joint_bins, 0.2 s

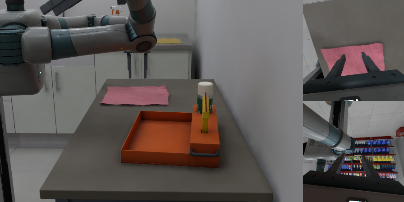R joints 89 -14 42 117 2 106 59, 219 -326 437, -82 25 -51, -35 -93 12, 64. L joints 85 60 -82 115 89 -95 -45, 538 346 71, 0 0 -100, 99 -15 0, 64. Torso joints 655. Base. Camera 344 -1472 504, 14 95 -30, 99 -14 0

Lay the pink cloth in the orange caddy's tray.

111 135 95 132 106 142 106 128 128 128 128 128 128 128 128 127 127 128 128 128
